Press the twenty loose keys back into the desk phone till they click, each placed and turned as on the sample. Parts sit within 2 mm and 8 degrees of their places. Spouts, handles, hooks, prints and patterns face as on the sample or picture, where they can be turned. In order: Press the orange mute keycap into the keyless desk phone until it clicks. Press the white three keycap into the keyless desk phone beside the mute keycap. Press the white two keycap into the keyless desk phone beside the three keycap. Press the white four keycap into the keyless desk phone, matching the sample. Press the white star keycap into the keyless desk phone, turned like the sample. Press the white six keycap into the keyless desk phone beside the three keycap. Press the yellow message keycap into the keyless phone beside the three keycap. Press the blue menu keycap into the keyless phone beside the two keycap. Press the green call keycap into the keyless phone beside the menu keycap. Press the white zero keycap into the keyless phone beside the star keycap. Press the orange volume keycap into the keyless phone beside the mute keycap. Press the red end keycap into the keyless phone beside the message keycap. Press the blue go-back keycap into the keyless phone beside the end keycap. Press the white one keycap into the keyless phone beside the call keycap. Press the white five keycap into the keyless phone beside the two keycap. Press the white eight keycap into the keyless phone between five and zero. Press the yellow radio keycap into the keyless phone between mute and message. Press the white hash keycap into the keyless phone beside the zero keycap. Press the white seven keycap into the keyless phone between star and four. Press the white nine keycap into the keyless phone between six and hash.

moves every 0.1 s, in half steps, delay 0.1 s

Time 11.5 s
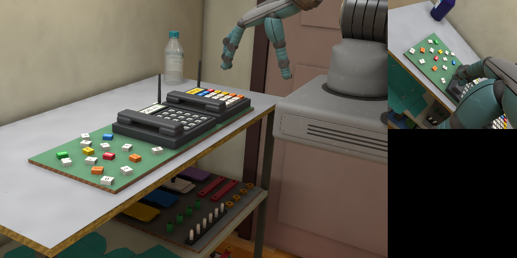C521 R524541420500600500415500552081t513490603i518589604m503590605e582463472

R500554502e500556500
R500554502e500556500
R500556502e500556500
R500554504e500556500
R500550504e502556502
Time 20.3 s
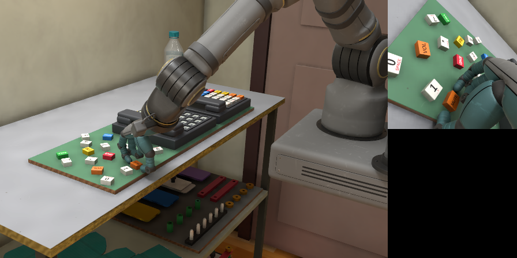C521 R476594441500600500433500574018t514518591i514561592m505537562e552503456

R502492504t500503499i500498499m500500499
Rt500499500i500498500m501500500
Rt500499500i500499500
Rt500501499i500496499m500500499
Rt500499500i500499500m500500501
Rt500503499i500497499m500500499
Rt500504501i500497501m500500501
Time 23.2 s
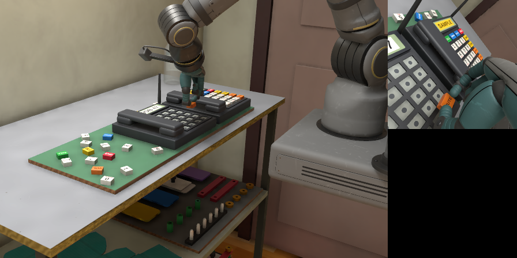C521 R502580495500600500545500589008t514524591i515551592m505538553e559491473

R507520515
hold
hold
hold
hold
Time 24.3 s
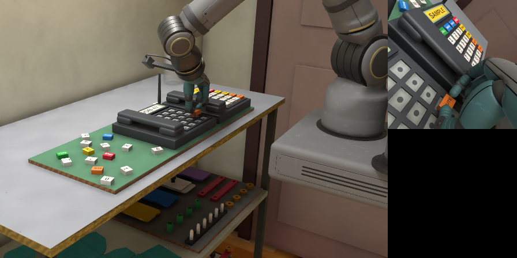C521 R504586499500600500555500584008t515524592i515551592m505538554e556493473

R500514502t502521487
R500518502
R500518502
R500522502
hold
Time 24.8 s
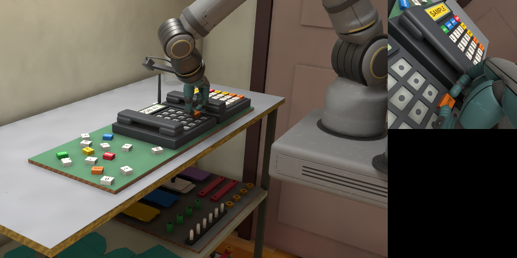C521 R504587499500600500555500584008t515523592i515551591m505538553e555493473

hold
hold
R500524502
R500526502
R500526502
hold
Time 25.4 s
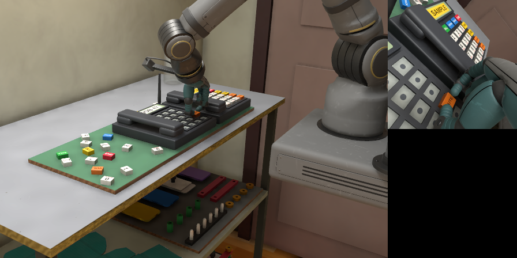C521 R504587499499600500555500584008t514524590i515552591m505538553e555493473

R502524504
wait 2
R502516504t502516493i503484492
R502506504t501505498i501494498
R500486502t500499500i500500501
R494464498500496498500t500498500i500501500
R477454484500484500500t500497500i500502500
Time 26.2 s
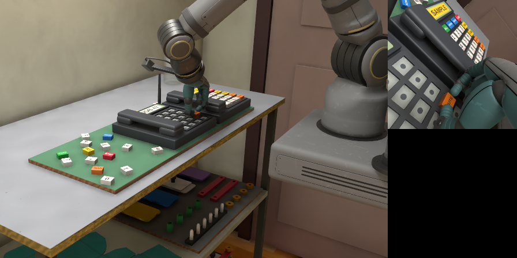C521 R504587499500600500555500584008t514524590i515552591m505538553e555493473

R455458464500468500500t500498500i500504500m500499502
R425476440500448500500m500500505
R398490417500430500500i499503500m500500505
R380496404500418500500m500500505
R372500395500412500500t500500501m500500504
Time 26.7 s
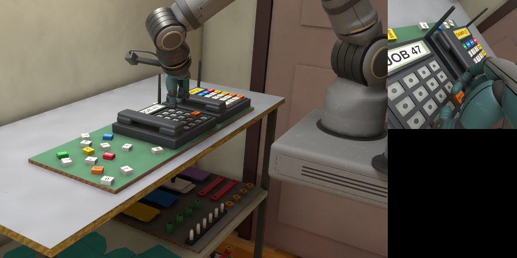C521 R491580489500600500527500596013t514522590i515557591m505537558e555494471

R368500393500410500500m500499504
R370500393498410502500
R382504404498418502500
R398510417498428502500
R428526444500450502500
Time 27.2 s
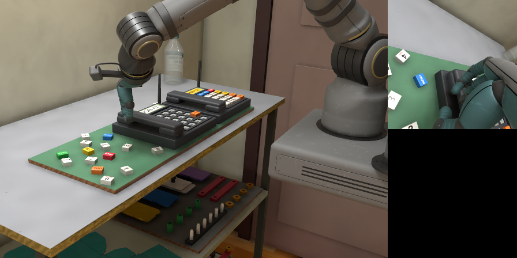C521 R466581468501600500468500595012t514522591i514557591m505536562e547502464

R457544466500470502500
R481556486
R492560495498494502500
R498548500
R500532502
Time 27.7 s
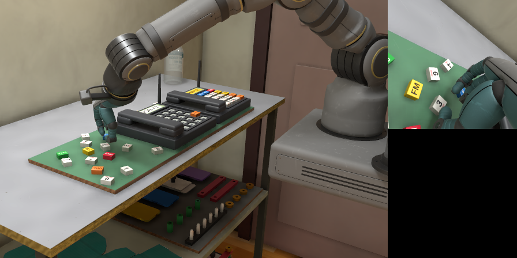C521 R459590462500600500452500588012t514522591i514557591m505536562e542509462

hold
R502506502
hold
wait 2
Rt500503500i500498501
Rt500505500i500496501
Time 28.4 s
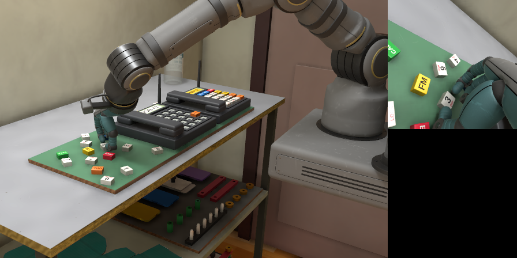C521 R459593462500600500452500587012t514522591i514557591m505536562e541511461

Ri500495500
Ri501494500
Rt500498499i500499499
Rt500500498i500497498m500500499
Rt501502498i501497498m500500498
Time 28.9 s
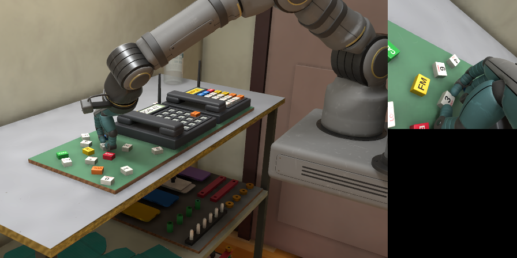C521 R459593462500600500452500587008t514524591i515553592m505536562e541511461

R500492502t501504499i501497499m500500497
R503480506500504500500i501496499m500500497
R518458522500516500500t500505499m500500497
R539436543500534500500t500506498i500495498m500500497
R564422572500558500500i501494497
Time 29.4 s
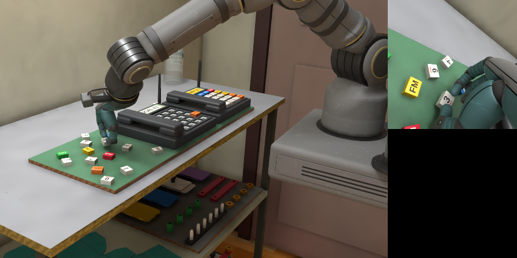C521 R460589463500600500456500590007t515525590i515553592m505536558e542509462

R584418597500578500500t501507497m500500497
R601432613500592498500
R606452621500598498500m500500498
R608488621500598498500
R603520615500594498500m500501498
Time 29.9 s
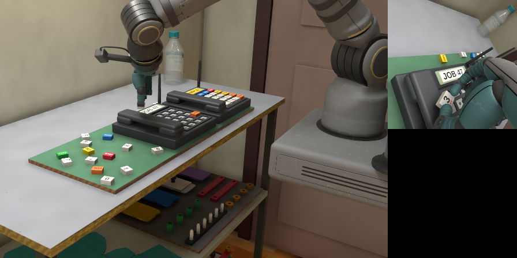C521 R477576483499600499510501600007t515525591i515553592m506536555e549499467

R584544595500578498500
R562554569502558498500
R537548541502534498500
R518534522
hold
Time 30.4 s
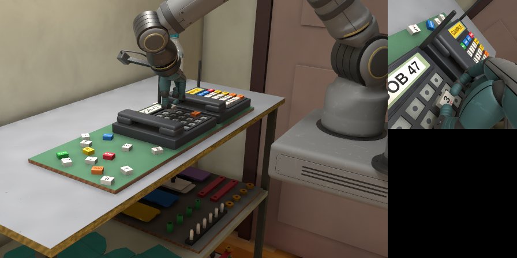C521 R491584499500600500552500586008t515525591i515553592m505537553e548498472

hold
hold
hold
R502500500498502500500t501509496i501492497
R502502498t502515493i502487493m500500501
R502506498t502517492i502485492
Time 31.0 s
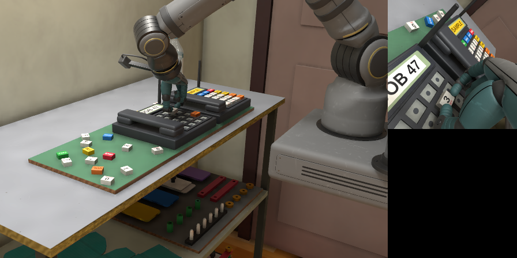C521 R492586499500600500553500585007t515525591i515553592m505537553e547499472

R500510500500502500500t502517491i503484491
R500516500t502518490i502483490
R500520502
R502526500t502519489
R502528500
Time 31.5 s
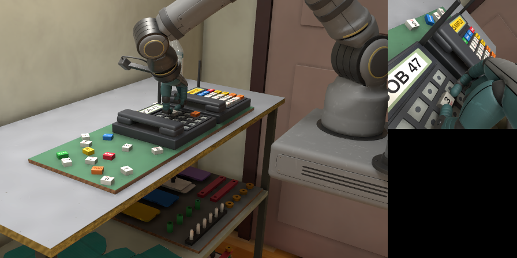C521 R491587499500600500554500584008t515525590i515552591m505537554e547500472

R502528500i504481489m500500499
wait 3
R502518500t501511496i502489496
R502508500t500500501i500499500
R502486500t500499500i500501500
R500464498500496500500
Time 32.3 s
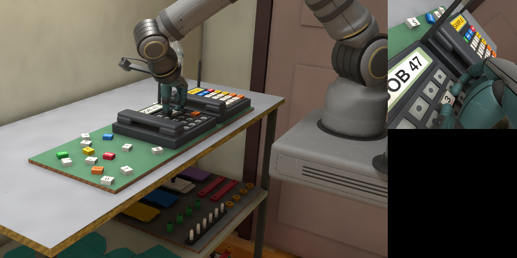C521 R492587499500600500554500584008t515525589i516553590m505537553e547500472

R495454490500484500500
R488456479500470500500i499501500m500499503
R477474466500448500500t499500501i499501501m500500505
R470488453500432500500i499502501m500500506
R465494443500418500500m500500505
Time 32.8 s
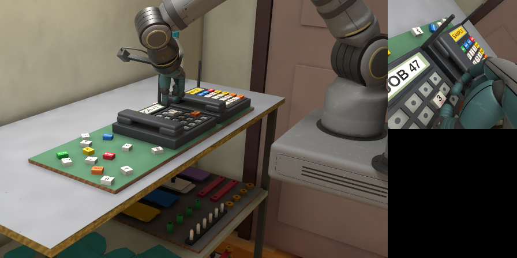C521 R490581496500600500542500591009t515524589i515554591m506537555e551497471

R463498439500414500500t500499500m500500505
R461498437500410500500
R463500437500410500500
R463500437498410500500
R463500437498412500500
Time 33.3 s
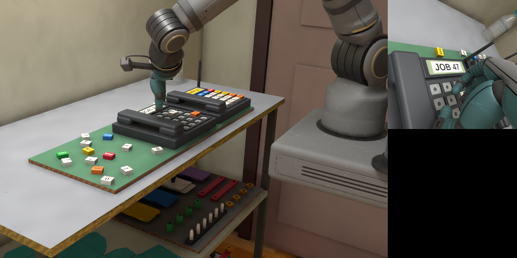C521 R482580484500600500484500599011t514523590i514556591m506537562e556493470

R463498437498412500500
R463500439500410502500
R461498439500410502500
R463500441500412502500
R466502445498420500500
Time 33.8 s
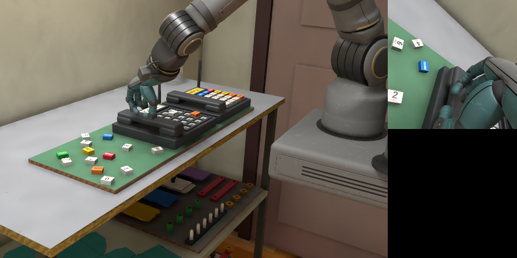C521 R475580471501600500429500570011t514523590i514556591m506537562e559491471

R472508454498432500500
R481526468498452500500
R488542481498472502500
R495556492
R498560498
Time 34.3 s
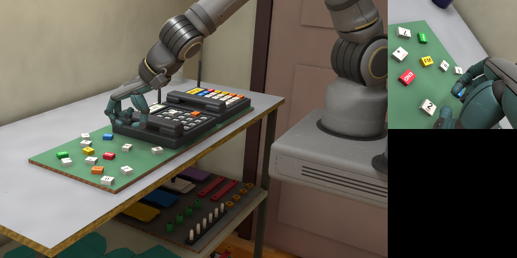C521 R469584462501600500406500533011t514523590i514556591m506537562e557492472

R500548500500498500500
R500532502
R500516502
hold
hold
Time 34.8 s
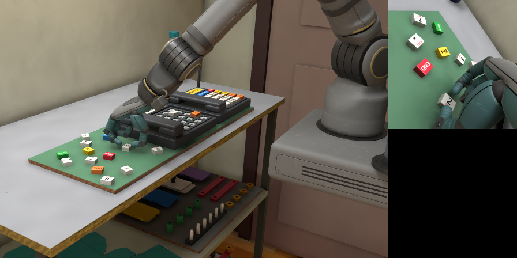C521 R469593461500600500405500531011t514523590i514556591m506537562e553495469

hold
Rt500502500i500497500
Rt500505500i500495500
hold
Ri500495500
Ri500495500
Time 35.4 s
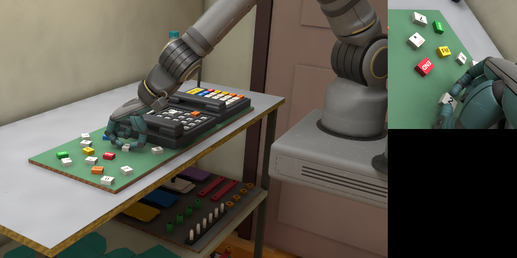C521 R469593461500600500405500531006t514526590i515552592m506537562e553495469

Rt500498500i500499500
Rt500500499i500498498m500500499
R502500502t501502499i501498498m500500497
R502498502t501504498i501496498
R502492502m500500497
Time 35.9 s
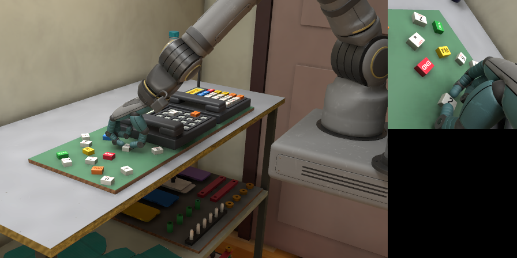C521 R469593461500600500405500531005t515526590i515550591m506537560e553495469

R500480502t500504499m500500497
R500458502
R503438506500502500500t500505498i500495498m500500497
R514426525500506500500t501506498i501494498
R528428552500510500500
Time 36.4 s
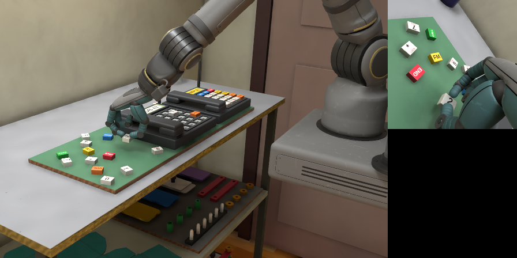C521 R469586462500600500405500532005t514526590i515550591m506537556e556493471

R547444586500518500500t501507497m500500498
R565466616500524500500
R573492632500528500500
R573514632500528500500i501494497m500501498
R561532609500524498500
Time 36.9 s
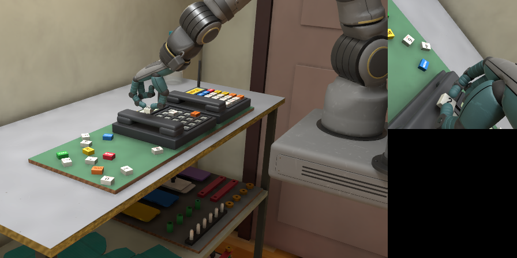C521 R480578481500600500410500545004t515526591i516549592m506537554e567486479

R546542580500516498500
R526540546
R514530523500504500500
R505516508500502500500
hold
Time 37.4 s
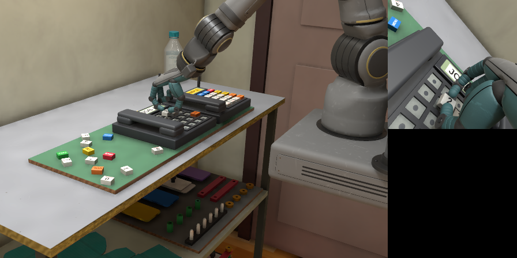C521 R487585494500600500415500553005t515526591i516549592m506538552e569485481

hold
hold
hold
R500500502500512500500t501512494i501489494m500500501
R500502502500520500500t502516491i502485490
R500506502500520500500t502517491i503485490
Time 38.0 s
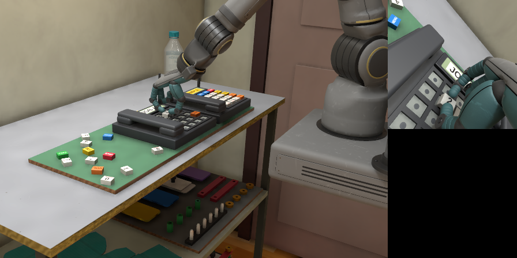C521 R487586494500600500416500554005t515526591i515549592m506538553e569485481

R500508502t503518490i504484489
R500514502t502519490i503483489
R500520502t502519489
R500524502
R500528502t503520488i504482488
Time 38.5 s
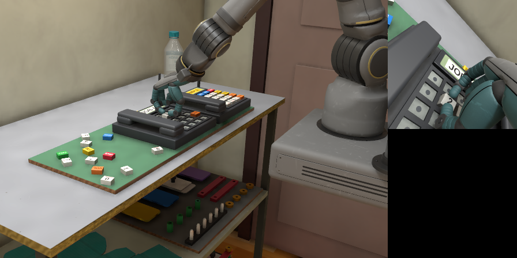C521 R487587494500600500421500561005t514526591i515549592m506538553e567486479

hold
hold
hold
hold
R500516502t502515494i503485492m500500499
R500506502t501505498i501494498m500500499
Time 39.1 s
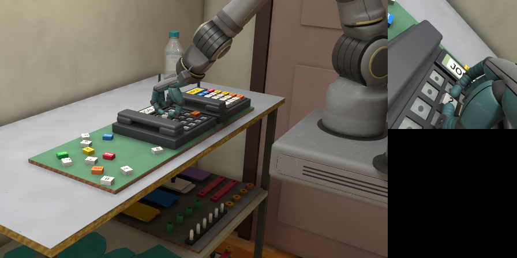C521 R487587494499600500421499561005t514526589i515550591m506538553e566486479

R500484502t500499500i500500501m500500501
R496464500500496498500t500498500i500501500m500500501
R479452492500484500500t500497501i500502500
R459458483500470500500t500498501i499505500m500499502
R428474468500450500500t500500501m500499505
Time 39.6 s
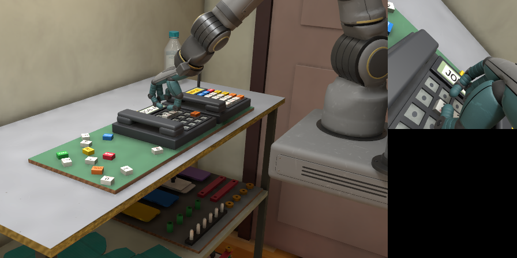C521 R485582493500600500418500558008t514524589i515551591m506538554e569486481

R405488456500434500500m500500505
R390496449500422500500m500500505
R382498444500416500500m500500504
R378500444498414502500t500499500
R378498444496414502500m500500502
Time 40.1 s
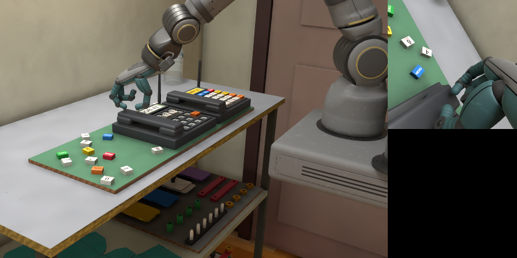C521 R466581483502600502401502513009t514524590i514555592m506537561e559489485

R388498451496422504500
R405502458496434504500
R434520472496454504500
R461540485496472502500
R482556495
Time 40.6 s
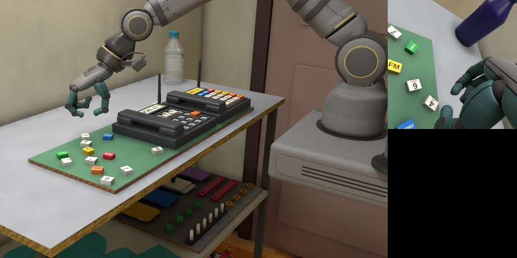C521 R447583474501600501406501467010t514524590i514555592m506537562e542505501

R494560500
R498550500500498502500
R500532500
R502516500
hold
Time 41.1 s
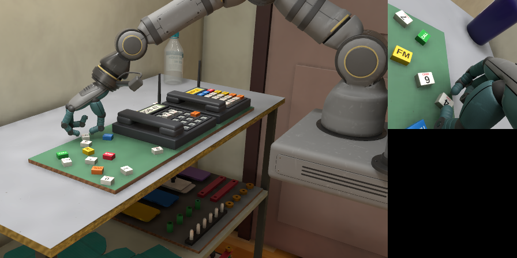C521 R445592474500600500407500463010t514524590i514555592m506537562e537512503

R502502502
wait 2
Rt501504500i501495500
hold
Rt501504500i501495500
Ri500495500
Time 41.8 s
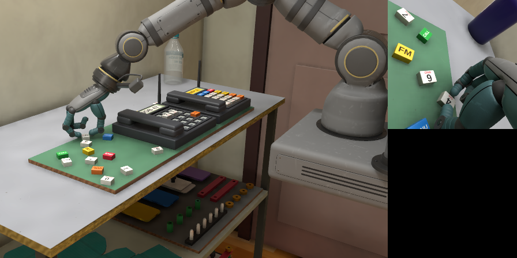C521 R445593474500600500407500463006t514526590i515552592m506537562e537512503

Rt500499500i500499499
Rt500501499i500497498m500500499
R502496502500498500500t500502498m500500497
R506488502500492500500t501504498i501496498
R516472505500478500500m500500497
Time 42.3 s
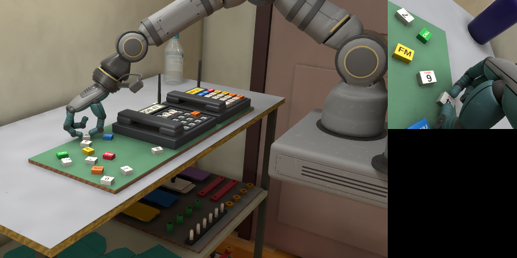C521 R445593474500600500407500463005t515526590i515550591m506537561e537512503

R531448509500456500500t501505498i501495498m500500497
R545432512500436500500
R557422517498418500500t500506498i501494498m500500497
R563430517498410500500t500507497
R565448519498404500500
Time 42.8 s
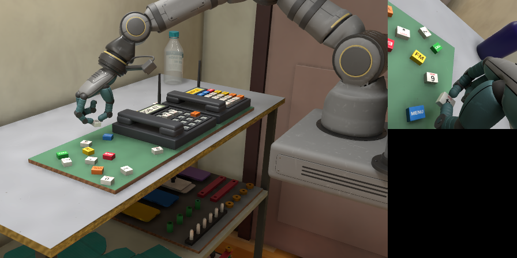C521 R452584475500600501423501437005t515526590i515549592m506537557e542512513

R565470519498402500500i501494497m500500498
R565486519498402500500
R567494518498402500500e488548521
R567498518498404500500m500501498
R567500518498404498500
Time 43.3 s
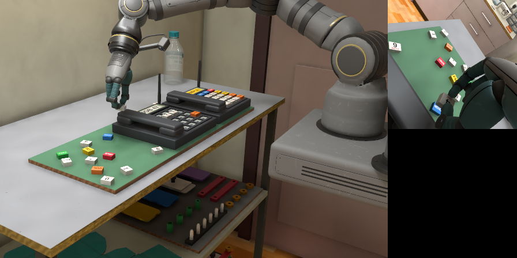C521 R464577479500600500478500402005t514526590i516549592m506537554e543520522

R567500518500404498500
R567500518500402498500
R567500518500402498500
R567504518500404498500
R565512517500406498500
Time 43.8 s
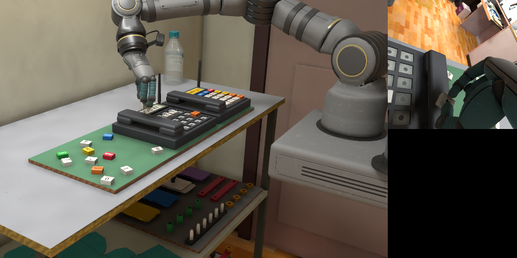C521 R478577482499600500544500410005t514526590i516549592m506538552e540525521

R557526515500418498500
R543538512500436498500
R530542506500458498500
R516534505
R508522503
